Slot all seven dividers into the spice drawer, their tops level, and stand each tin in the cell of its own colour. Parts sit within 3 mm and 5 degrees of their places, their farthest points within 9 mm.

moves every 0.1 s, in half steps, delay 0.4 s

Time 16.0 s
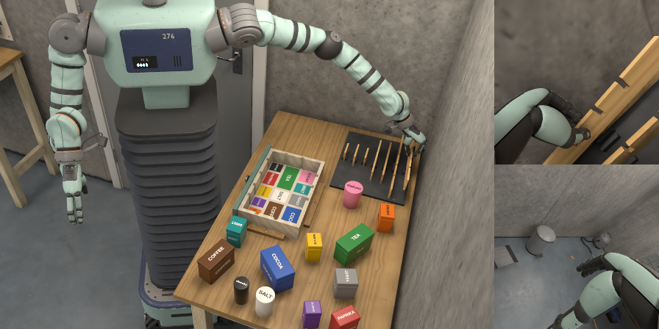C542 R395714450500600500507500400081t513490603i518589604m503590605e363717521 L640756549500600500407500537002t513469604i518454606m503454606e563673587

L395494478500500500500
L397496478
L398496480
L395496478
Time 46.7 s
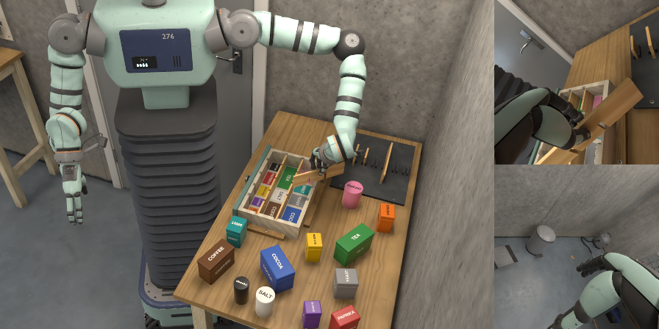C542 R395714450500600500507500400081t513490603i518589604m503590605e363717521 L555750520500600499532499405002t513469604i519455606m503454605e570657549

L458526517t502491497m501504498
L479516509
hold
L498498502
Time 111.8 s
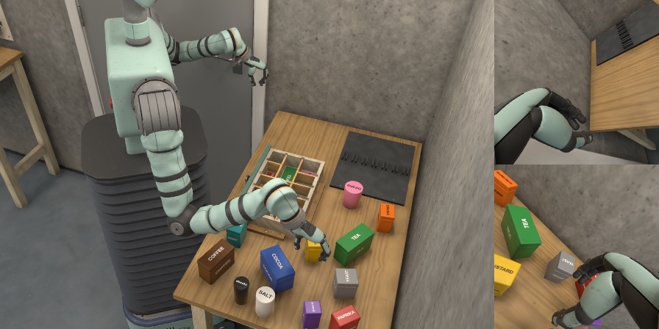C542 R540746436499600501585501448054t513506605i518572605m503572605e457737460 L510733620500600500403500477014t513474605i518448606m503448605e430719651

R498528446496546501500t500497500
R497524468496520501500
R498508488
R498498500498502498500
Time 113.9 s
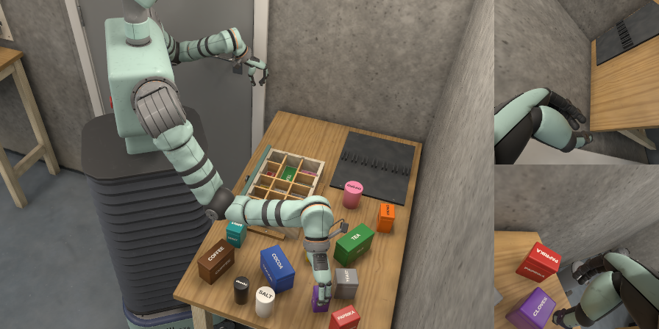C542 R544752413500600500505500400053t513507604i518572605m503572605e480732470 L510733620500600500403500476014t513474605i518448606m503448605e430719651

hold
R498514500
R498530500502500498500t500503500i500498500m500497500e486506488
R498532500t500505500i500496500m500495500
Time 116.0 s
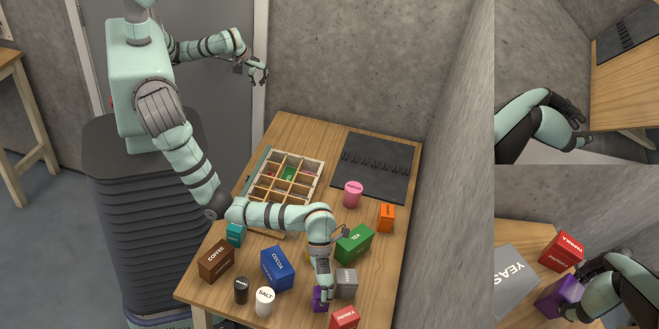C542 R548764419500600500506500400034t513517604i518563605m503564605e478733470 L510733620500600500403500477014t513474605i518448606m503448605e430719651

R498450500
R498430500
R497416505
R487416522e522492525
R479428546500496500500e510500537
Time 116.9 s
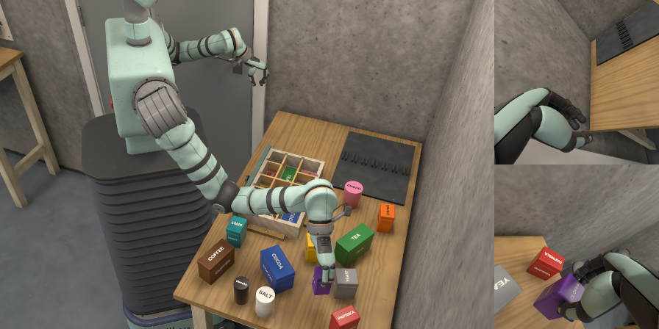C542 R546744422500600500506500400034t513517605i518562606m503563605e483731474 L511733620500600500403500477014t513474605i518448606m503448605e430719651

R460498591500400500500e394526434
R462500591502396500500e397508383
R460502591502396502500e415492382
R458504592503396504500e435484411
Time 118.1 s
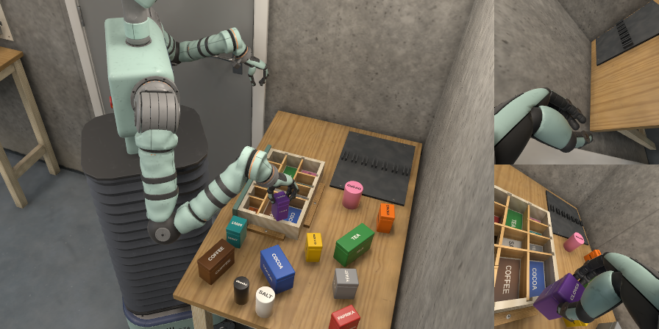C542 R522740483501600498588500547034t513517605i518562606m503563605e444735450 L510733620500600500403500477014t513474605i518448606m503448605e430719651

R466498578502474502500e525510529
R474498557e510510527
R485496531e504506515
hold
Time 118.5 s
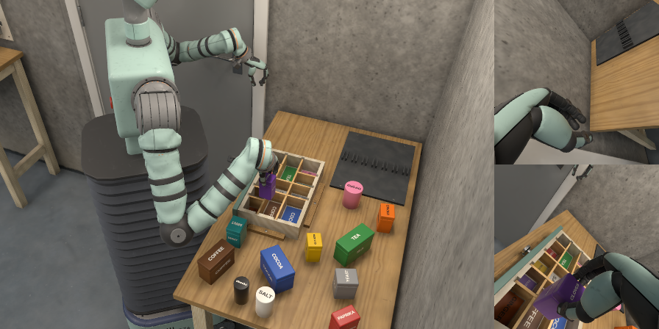C542 R513740504501600499544500590034t513517605i518562606m503563605e453733447 L511733620500600500403500477014t513474605i518448606m503448605e430720651

R496498499
hold
R498500498
R498506500500500502500
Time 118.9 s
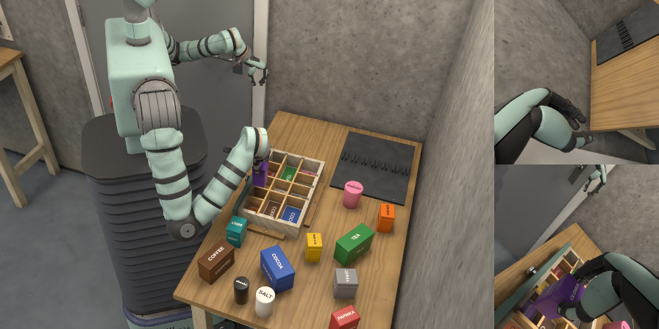C542 R509740514501600499537500593034t513517605i518562606m503563605e456735452 L510733620500600500403500477014t513474605i518448606m503448605e430719651

R498516500
R500524498500500502500
R499530496503500504500
R497538496e468510517
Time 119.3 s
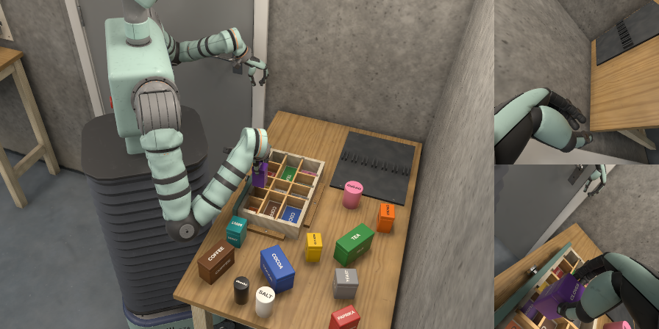C542 R509740514501600500537500593034t513517605i518562606m503563605e456735452 L510733620500600500403500477014t513474605i518448606m503448605e430719651

R498542498500500500500e465512524
R498546500e467510521
R498546500e470506517
R498540498e476504514
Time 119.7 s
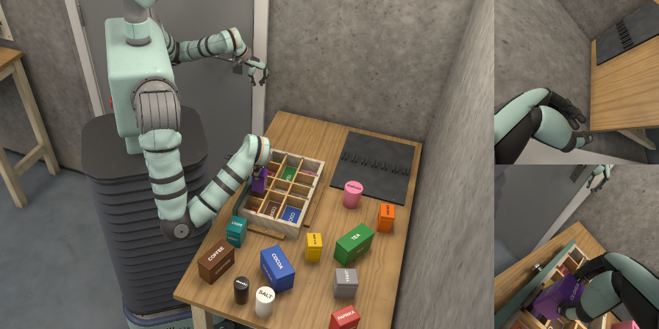C542 R509747514498600501537500593034t513517605i518562606m503563605e452736453 L510733620500600500403500477014t513474605i518448606m503448605e430719651

R498530498e481504511
R498516500t502514497i499491498m500496499
hold
hold
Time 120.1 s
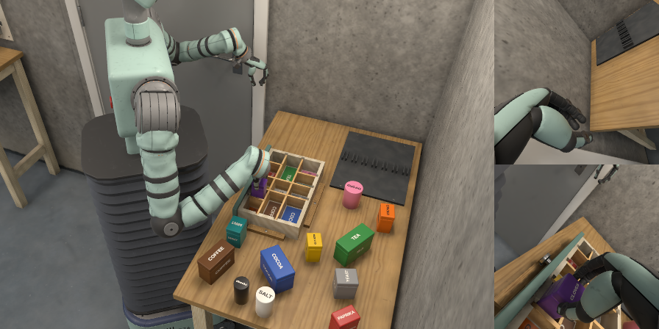C542 R509757514498600501537500593034t513517605i518562606m503563605e445738458 L510733620500600500403500477014t513474605i518448606m503448605e430719651

hold
hold
R498496498
R497496496
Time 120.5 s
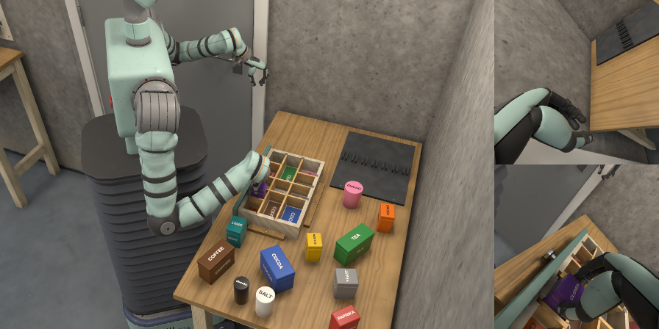C542 R509762514498600501537500593034t514517605i517562605m503563605e442739459 L510733620500600500403500477014t513474605i518448606m503448605e430720651

hold
hold
Rt500514497
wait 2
R498500500
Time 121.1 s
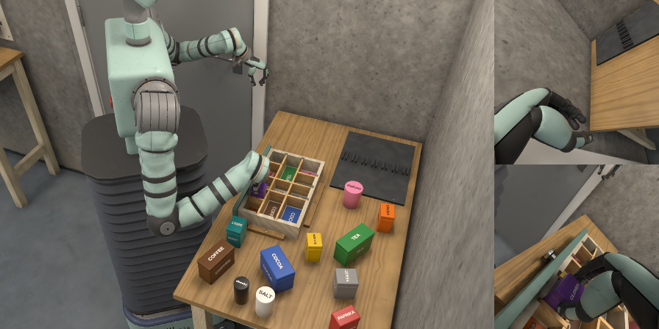C542 R509762514498600501537500593034t514517605i517562605m503563605e442739459 L510733620500600500403500477014t513474605i518448606m503448605e430720651

R498502500t500510498i500493499m500497500
R498500498500498498500t500503500i500498500m500499500
R500498498t500499500i500501500m500501500
Rt500499500i500501500m500501500
R500494500t500499500i500502500m500502500
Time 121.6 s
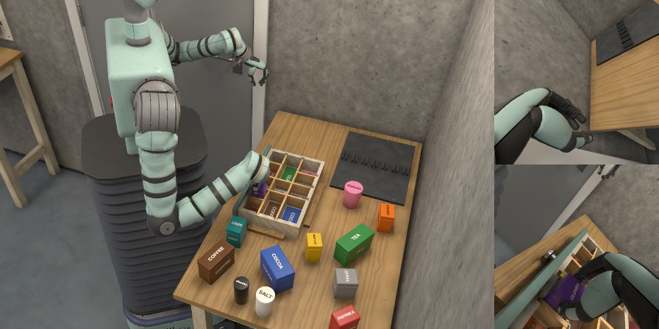C542 R509762514498600501537500593034t513517605i517562605m503563605e442739459 L510733620500600500403500477014t513474605i518448606m503448605e430720651

R498474498t500498500i500503500m500503500
R499452494500502502500
R505450467500504502500t500492500i500507500m500508500e518488471
R508460434500508500500t500487500i500512500m500512500e503482457
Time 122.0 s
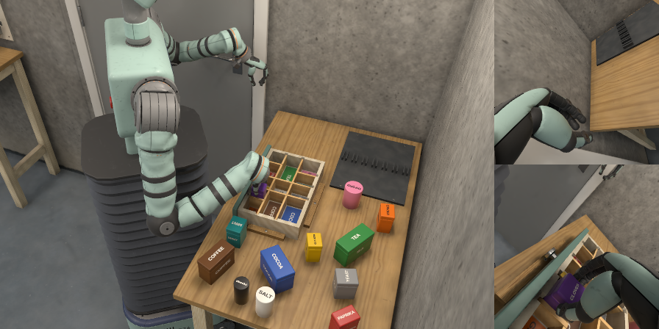C542 R509762514499600501536500593036t513515605i517563606m503564605e442739459 L510733620500600500403500477014t513474605i518448606m503448605e430720651

R510476411500518500500t500484500i500515500m500515500e479482455
R512490399500530500500e462484463
R514496395500538498500e455486473
R514498395498540498500e456488481
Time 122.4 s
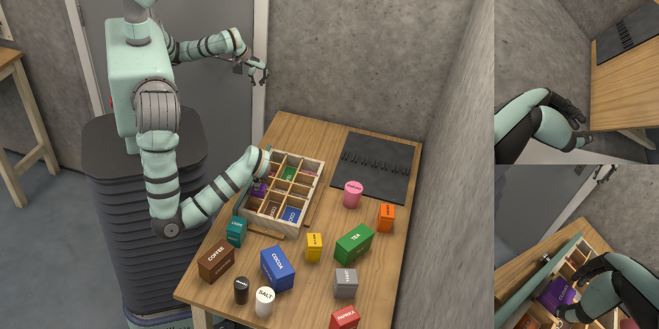C542 R510754511498600501538500593043t513512605i517567606m503568605e445737455 L510733620500600500403500477014t513474605i518448606m503448605e430719651

R514498395498542498500e462488488
R516500394498544498500e466490491
R516500394498544500500e475492494
R514500395498542500500e483494495
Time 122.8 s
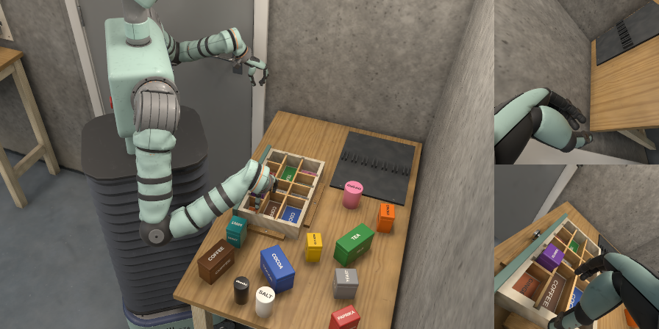C542 R513751489499600502556499583072t513497605i517582606m503582605e438733447 L510733620500600500403500477014t513474605i518448606m503448605e430720651

R514504397498538498500e489494494
R513508403498534498500e495496495
R510516423496522501500
R507522452498510500500
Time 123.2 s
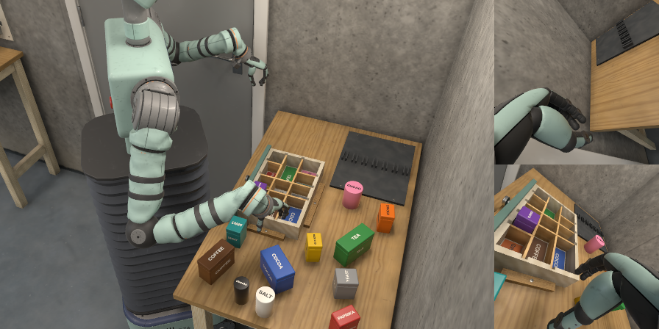C542 R516751466499600501580500561074t513496605i517582606m503582605e431731444 L510733620500600500403500477014t513474605i518448606m503448605e430719651

R503514479
R499504496
hold
R498498500
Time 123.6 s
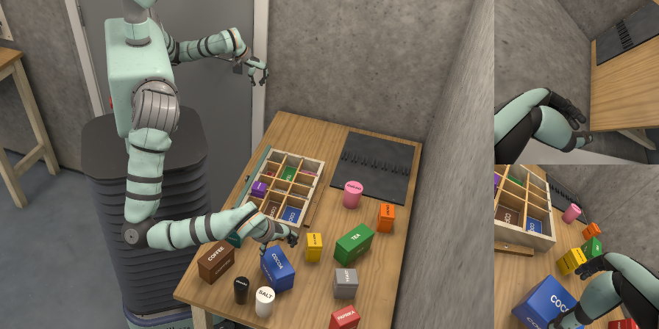C542 R519754445499600501591500540074t513496605i517582606m503582605e430730442 L510733620500600500403500477014t513474605i518448606m503448605e430719651

R498500500
R500514502
R500528502498498500500t500502500i500498500m500498500
R500532500t500504500i500496500m500495500e499512522
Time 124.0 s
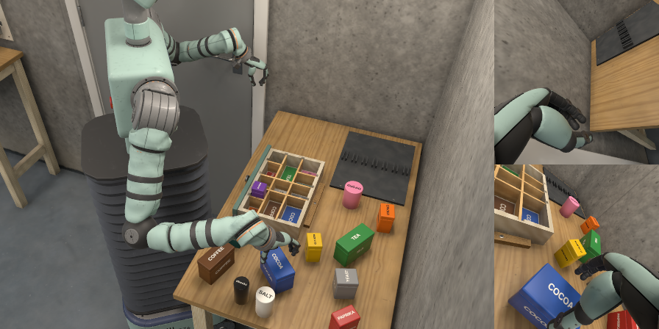C542 R519756442500600501592500539074t513496605i517582606m503582605e430730443 L510733620500600500403500477014t513474605i518448606m503448605e430719651

R498528500e500512524
R498516500t499504500i500496500m500495500e498506512
Rt499501500i501500500m500499500
Rt500506500i500497500m500498500
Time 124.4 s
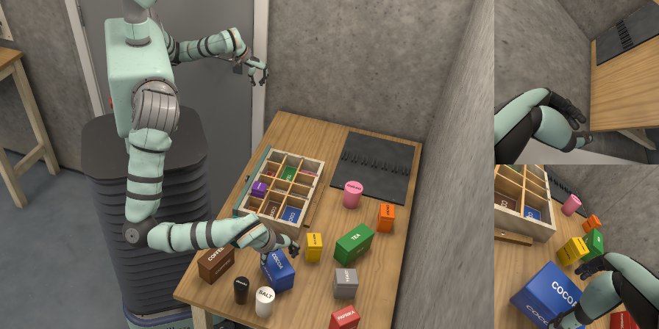C542 R520760443500600500592500540073t513497605i517582606m503582605e430731444 L510733620500600500403500477014t513474605i518448606m503448605e430719651

Rt500503500i500497500m500496500
Rt500503500m500495500
Rt500503500i500496500m500495500
Rm501500500
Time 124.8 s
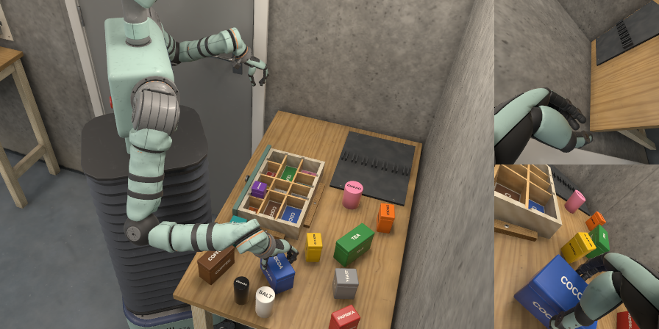C542 R520764443500600500592500540063t513502605i518577606m503577605e430732447 L510733620500600500403500477014t513474605i518448606m503448605e430719651

Rt500503500i500496500m500501500
Rt500501500i500499500m500499500
Rt500507500i500496500m500496500
Rt500512500i500493500m500494500
Rt500513499i500492500m500495499
Rt500514499i500491500m500494499
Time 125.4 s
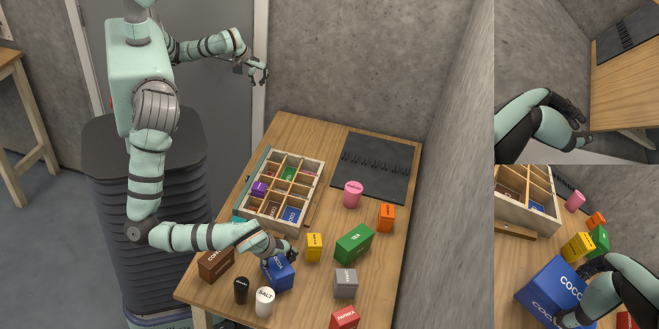C542 R520764442500600500592501540056t513505605i517573606m503574606e430732447 L510733620500600500403500477014t513474605i518448606m503448605e430719651

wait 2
R500476502t501514499
R500454502
R498434500
R498418502e508478460
R502416516
R508424535500502500500
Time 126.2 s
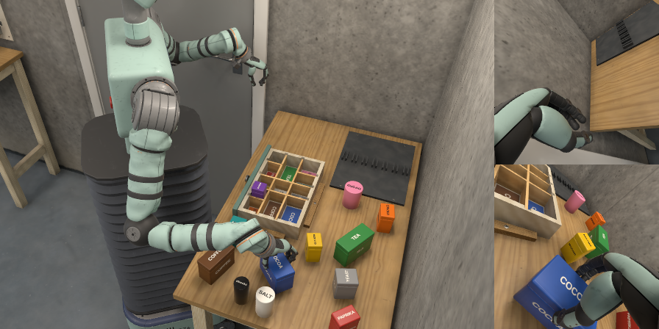C542 R519764443499600500592501540054t513506605i518572606m503572605e430732446 L510733620500600500403500477014t513474605i518448606m503448605e430719651

R516448562500516500500
R522474588502534500500e537526529
R525488597502548500500e546544558
R526494599500558500500e555546576
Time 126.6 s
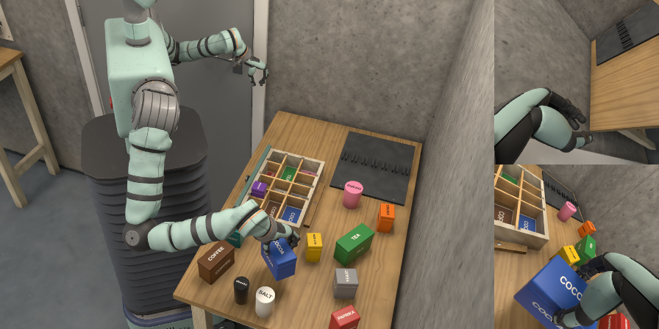C542 R520747444500600499592501540054t513506605i518572606m503572605e432727438 L510733620500600500403500477014t513474605i518448606m503448605e430719651

R526496599500564500500e560548600
R526496599502562498500e562544622
R523496598502552498500e560528610
R523496594500540500500e558510576
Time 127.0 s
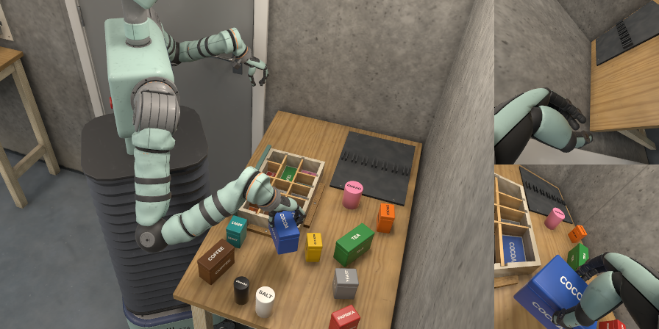C542 R525740461499600500599501517054t513506605i518572606m503572605e440731442 L510733620500600500403500476014t513474605i518448606m503448605e430720651

R518494574500522500500e549498539
R512494549e532496513
R503498522e516498501
R499498504
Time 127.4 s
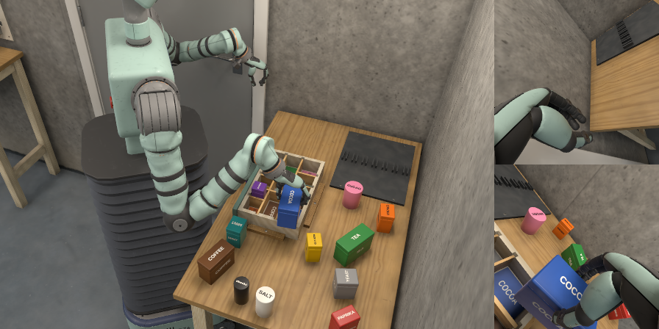C542 R531740483500600500596500472054t513506605i518572606m503572605e454740466 L511733620500600500403500477014t513474605i518448606m503448605e430720651

hold
hold
hold
hold
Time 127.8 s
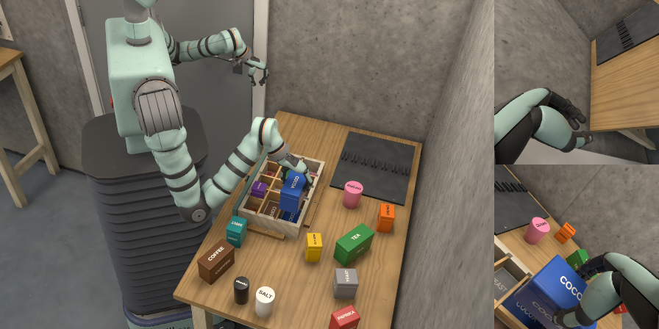C542 R534740495500600499593500463054t513506605i518572606m503572605e462739471 L510733620500600500403500477014t513474605i518448606m503448605e430719651

hold
R498498498
hold
hold
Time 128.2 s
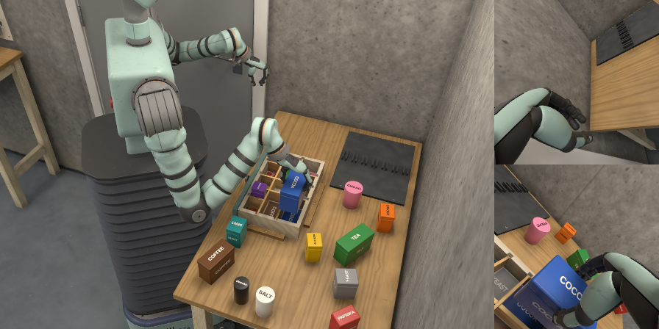C542 R534740495500600500593500463054t513506605i518572606m503572605e462739471 L510733620500600500403500477014t513474605i518448606m503448605e430719651

hold
R498504498
R498514498
R498520498502500498500
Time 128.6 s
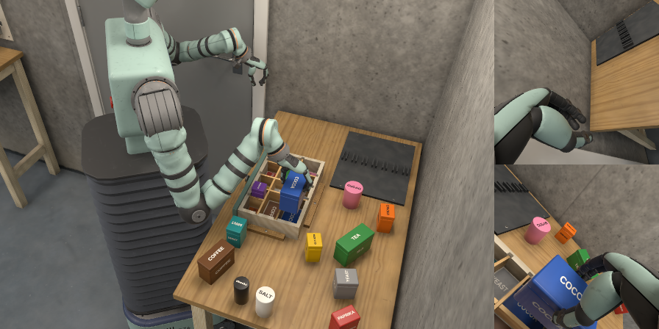C542 R534740495500600500593500463054t513506605i518572606m503572605e462739471 L510733620500600500403500477014t513474605i518448606m503448605e430719651

R498526498504500497500
R496536499
R498542498
R498546498e490492465
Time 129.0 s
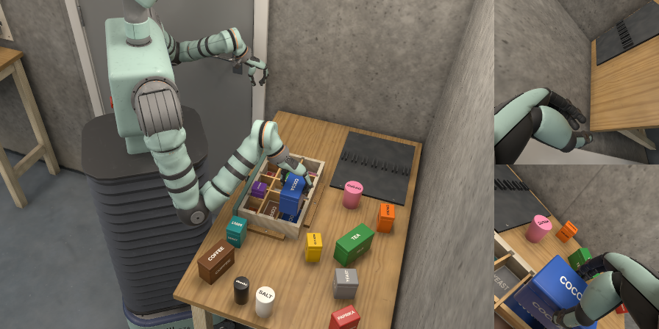C542 R534743495500600500593500463054t513506605i518572606m503572605e461739469 L510733620500600500403500477014t513474605i518448606m503448605e430719651

R498546498
R498540498
R498530498
R498514500
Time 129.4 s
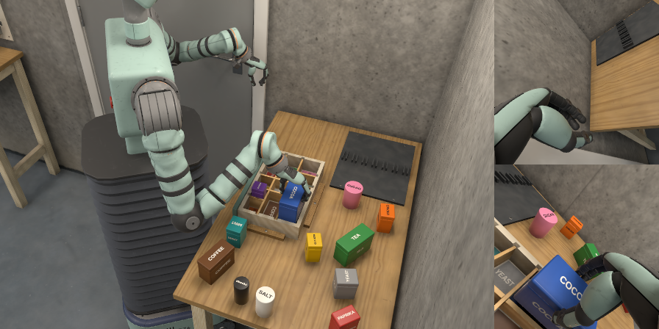C542 R534752495500600501593500463054t513506605i518572606m503572605e458738463 L510733620500600500403500477014t513474605i518448606m503448605e430719651

hold
hold
hold
hold
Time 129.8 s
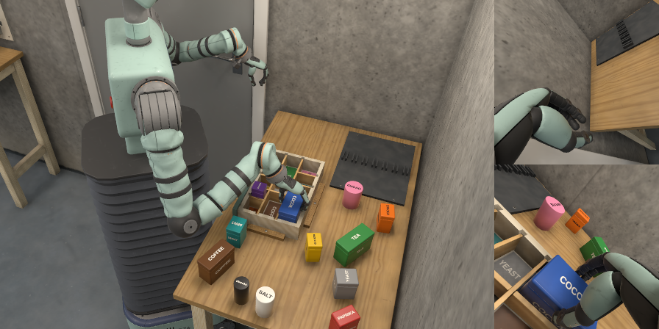C542 R534761495500600501593500463054t513506605i518572606m503572605e456737458 L510733620500600500403500477014t513474605i518448606m503448605e430719651

hold
hold
R500494500
hold
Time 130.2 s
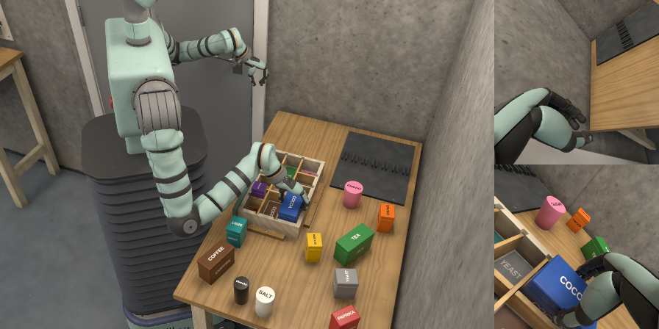C542 R534761495500600501593500463054t513506605i518572606m503572605e456737457 L510733620500600500403500477014t513474605i518448606m503448605e430719651

hold
hold
R498498498
R496502499498500498500t500510500i499494500m500496500
Rt500503500i500498500m500499500
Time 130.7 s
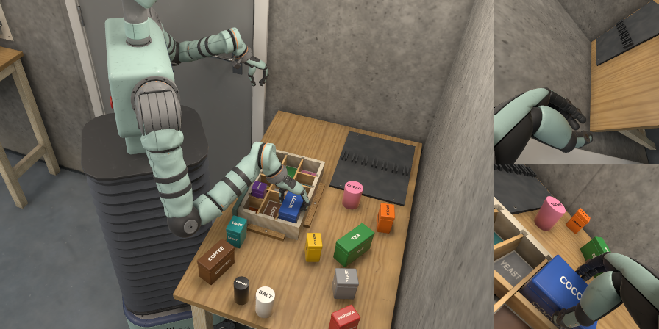C542 R534761495500600501593500463054t513506605i518572606m503572605e456737458 L510733620500600500403500477014t513474605i518448606m503448605e430719651

R498496498500500500500t500499500i500501500m500501500
Rt500499500i500501500m500501500
R500492500t500498500i500502500m500502500
R500474500t500498500i500502500m500503500
R501458496t500495500i500505500m500505500
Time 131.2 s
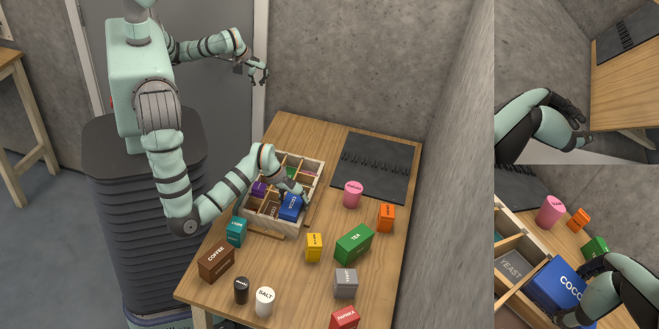C542 R534762495501600500593499463054t513506605i517572606m503573606e456737457 L510733620500600500403500477014t513474605i518448606m503448605e430719651

R520454483500502500500i500504500e525498506
R542460469500506500500t500498500i500502500m500502500
R562474454500516500500
R574488446500526500500
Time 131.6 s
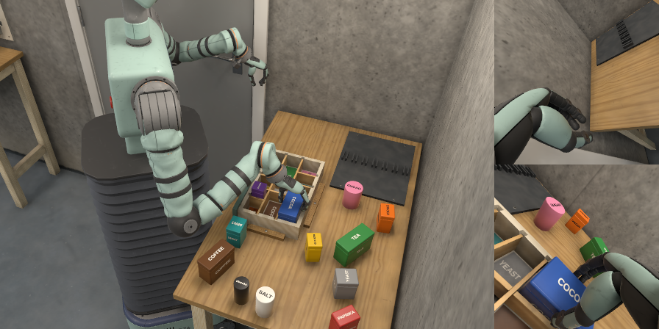C542 R534761495501600500593499463058t513504605i517574606m503574606e456737458 L510733620500600500403500477014t513474605i518448606m503448605e430719651

R578494443500532500500
R578496441500534500500e562478508
R576496442498534498500e563474504
R576498442498534498500e566470506
